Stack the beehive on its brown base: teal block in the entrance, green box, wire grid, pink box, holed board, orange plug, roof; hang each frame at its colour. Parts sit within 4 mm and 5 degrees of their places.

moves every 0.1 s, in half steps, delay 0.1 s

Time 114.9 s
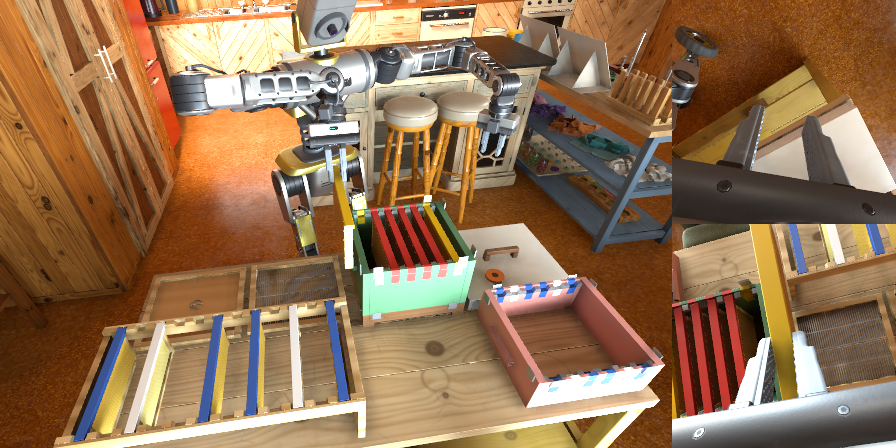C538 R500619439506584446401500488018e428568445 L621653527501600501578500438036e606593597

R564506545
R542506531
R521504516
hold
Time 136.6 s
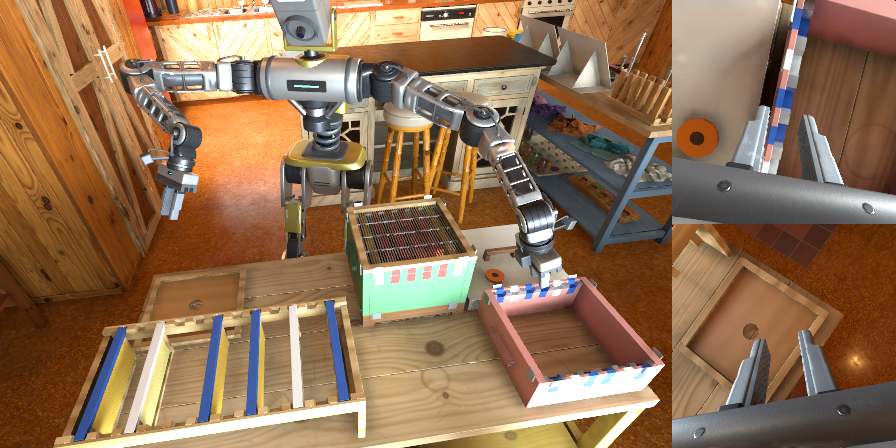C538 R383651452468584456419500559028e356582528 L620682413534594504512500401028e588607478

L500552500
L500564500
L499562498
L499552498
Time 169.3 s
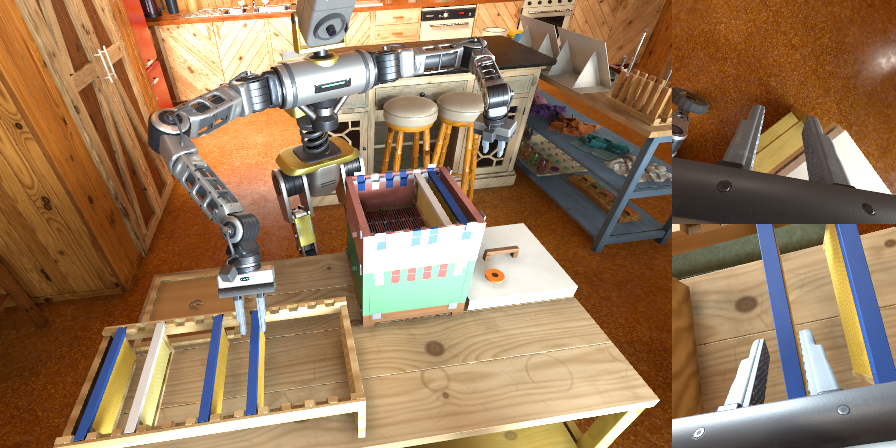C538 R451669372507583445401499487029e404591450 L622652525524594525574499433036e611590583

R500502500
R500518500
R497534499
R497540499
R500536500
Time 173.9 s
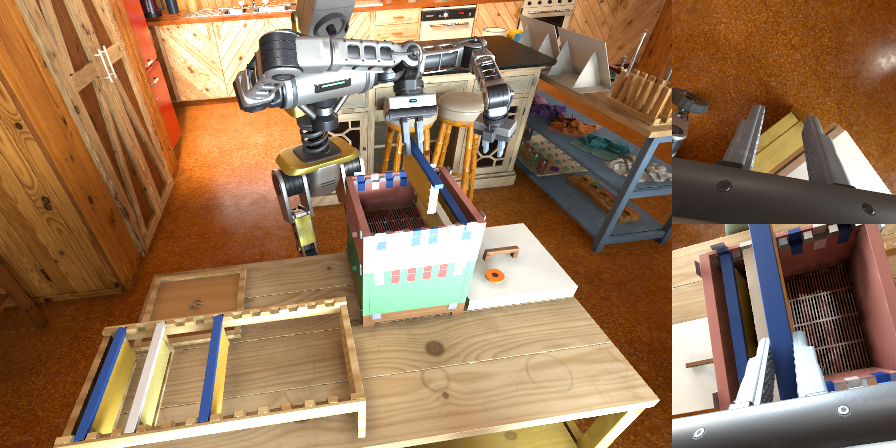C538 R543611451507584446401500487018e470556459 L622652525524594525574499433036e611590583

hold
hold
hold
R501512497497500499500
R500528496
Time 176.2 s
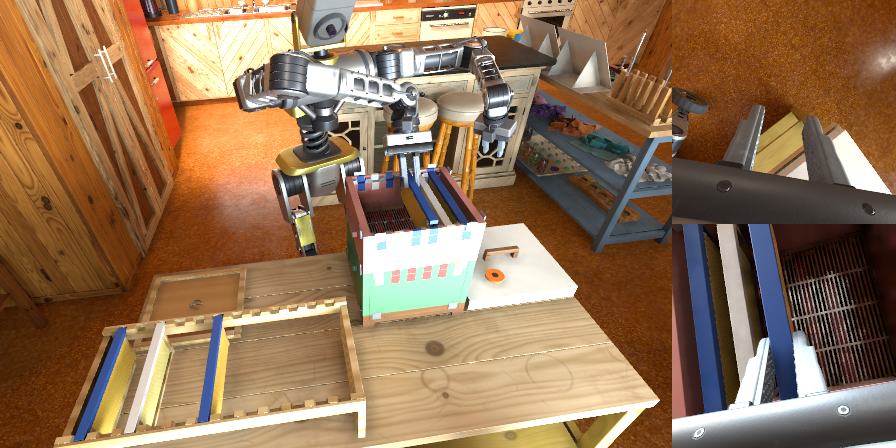C538 R543633450508583445401500487018e474565456 L622652525524594525574499433036e611590583

R500510500494502500500
R501514504
R500516506
R499520503503500501500
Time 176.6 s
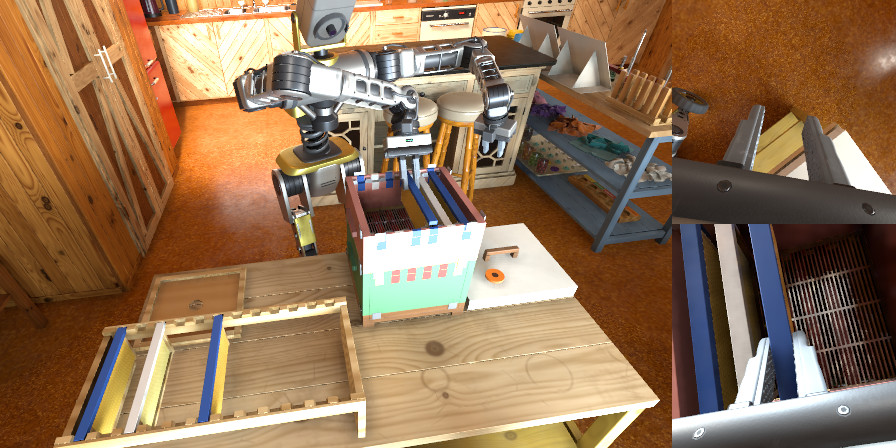C538 R543635450507582443401500488018e475566457 L622652525524594525574499433036e611590583

R500522500507500502510
R500514500504500500506
hold
R500500500500500500500
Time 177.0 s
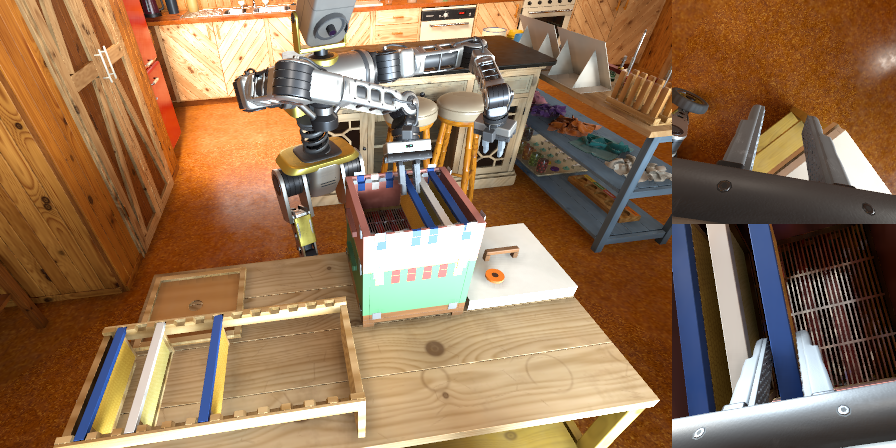C538 R543639450507583445401500487024e476568456 L622652525524594525574499433036e611590583

R500496500
R500478500
R497456499500500500505
R492432496
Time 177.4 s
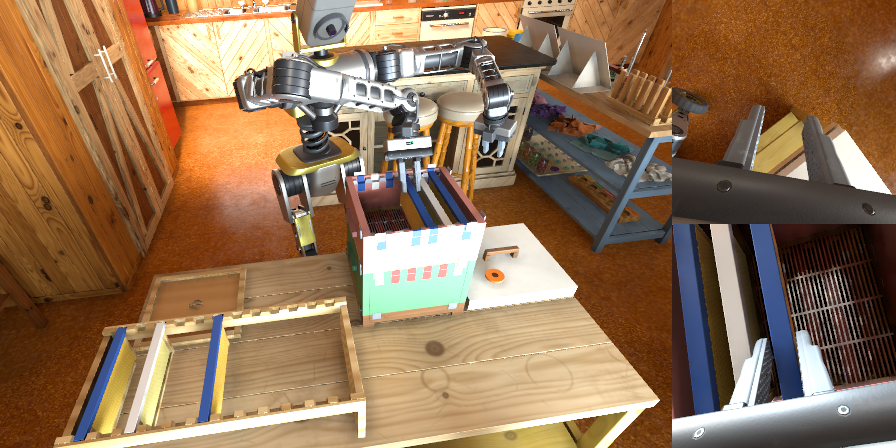C538 R543635450507584445401500487024e475567456 L622652525524594525574499433036e611590583

R483420489e467456504
R455432472e442458492
R428454454e418474479
R413478443e402488472
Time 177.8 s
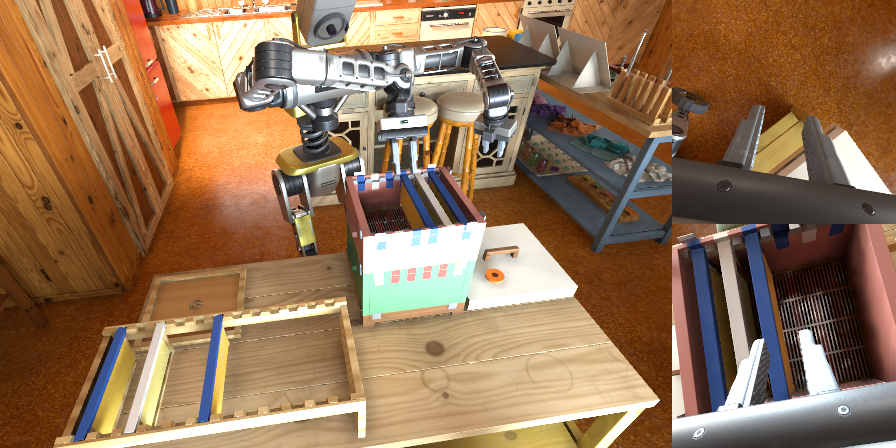C538 R536620446507583445401500487029e467559455 L622652525524594525574499433036e611590583

R407494441e399498476
R410506442e401508479
R410514442e403516485
R411522439e404522489
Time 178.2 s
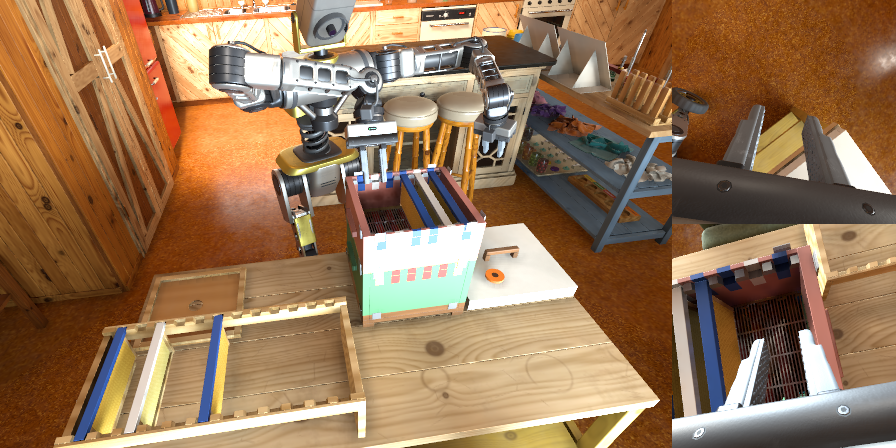C538 R516620433507584445401500487029e446559450 L622652525524594525574499433036e611590583

R411528439e406526494
R414536440e408530500
R414538442e417534505
R416540441e422534510
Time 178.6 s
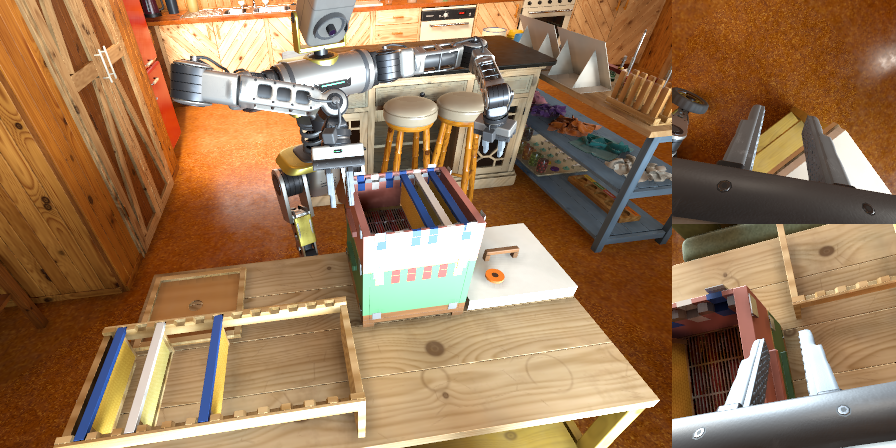C538 R495627417507584445401500487029e421566448 L622652525524594525574499433036e611590583

R418544441
R419546443500500500500
R419546443
R419548443
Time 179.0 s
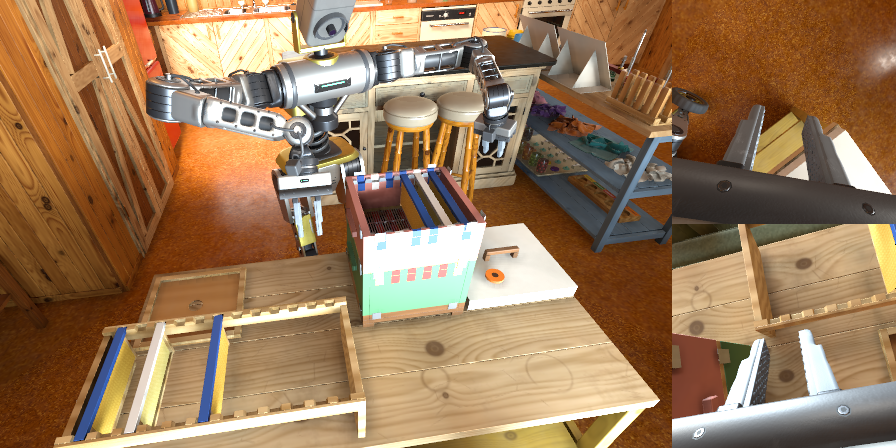C538 R479636406507584446401500487029e409573450 L622652525524594525574499433036e611590583

R421548442
R421548442
R421550442
R419550443
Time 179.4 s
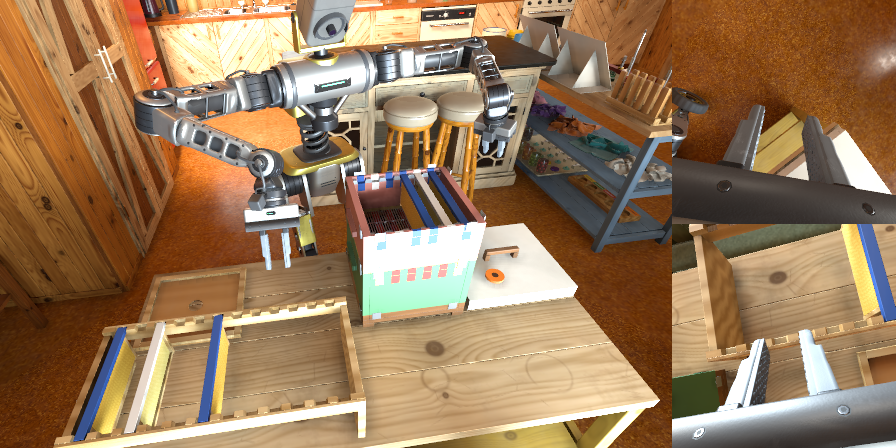C538 R460648391507584446401500487029e396583456 L622652525524594525574499433036e611590583

R421550444
R421552444
R421552444
R424550445
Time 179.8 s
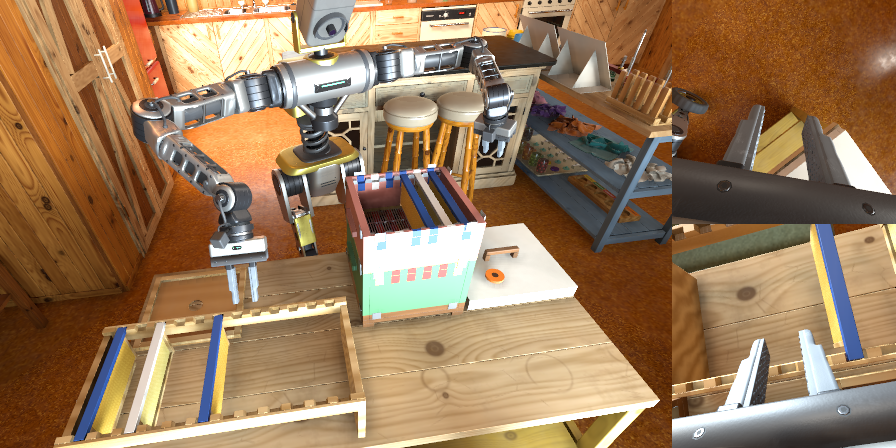C538 R445658380507584446401500487029e393587457 L622652525524594525574499433036e611590583

R429548447
R444538459
R462526473
R481512488
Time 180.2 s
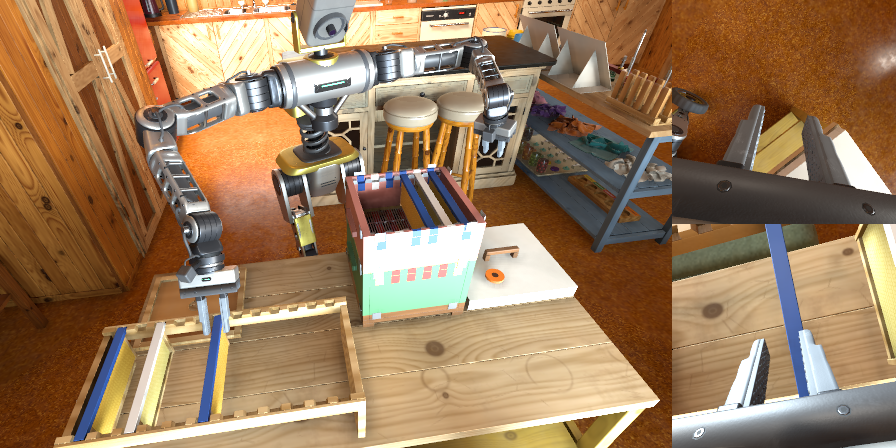C538 R431667370507584446401500487029e394591456 L622652525524594525574499433036e611590583

hold
hold
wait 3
R500502500
hold
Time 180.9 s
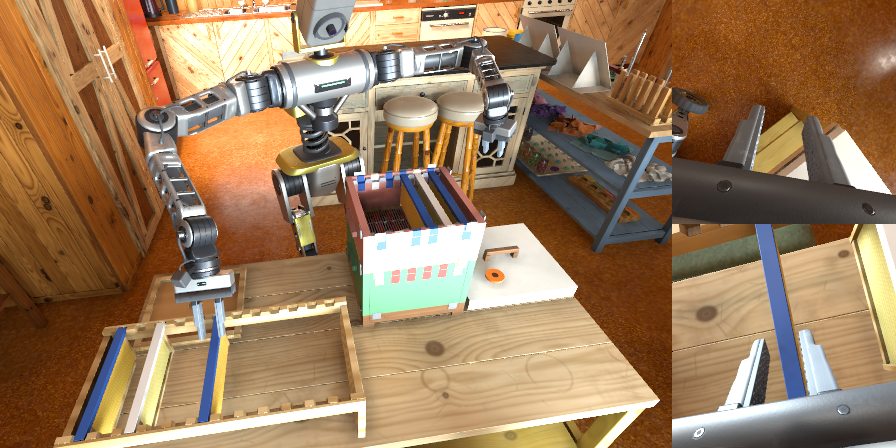C538 R430668369507584446401500487029e394592456 L622652525524594525574499433036e611590583

hold
hold
R500518500
R500536500
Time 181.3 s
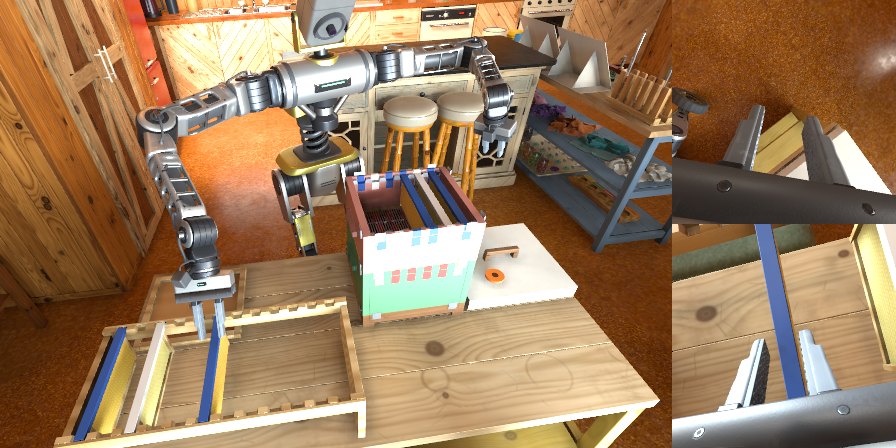C538 R430669369507584445401500487029e394592456 L622652525524594525574499433036e611590583

R500542500
R500538500
R500522500
R500508500
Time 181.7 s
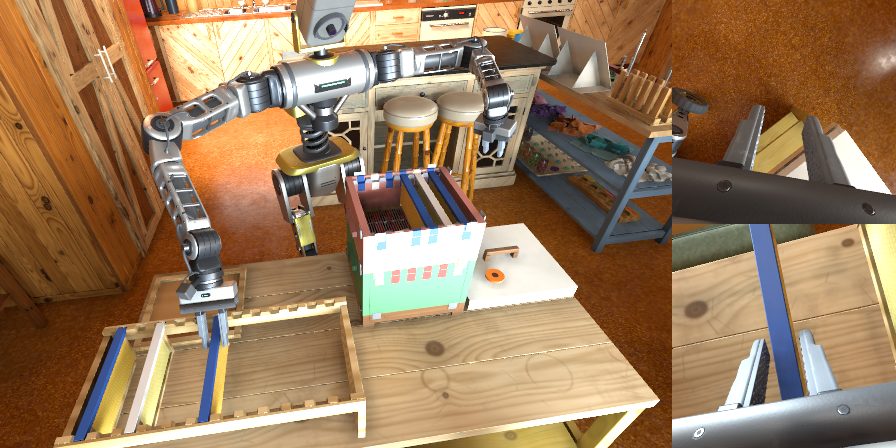C538 R430677369507584446401500487029e397595454 L622652525524594525574499433036e611590583

R500500500
R500500500500498500471
hold
hold
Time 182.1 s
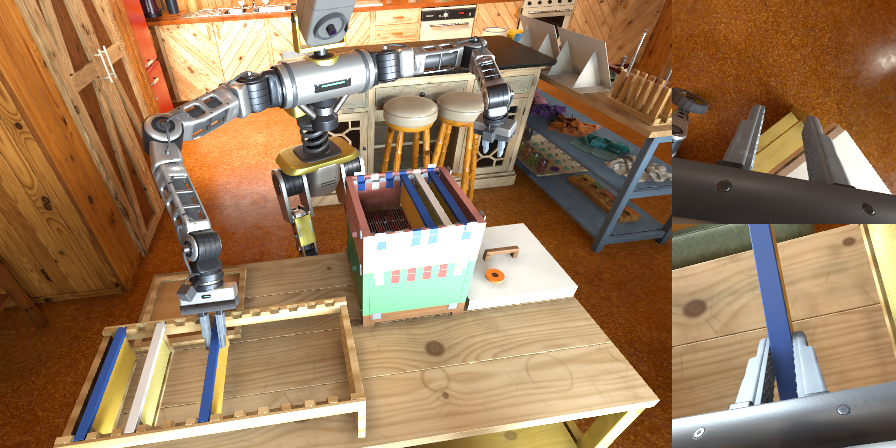C538 R430678369507584446401500487018e397595454 L622652525524594525574499433036e611590583

hold
R500496500
R500478500
R500452500
R500424500
R501402502
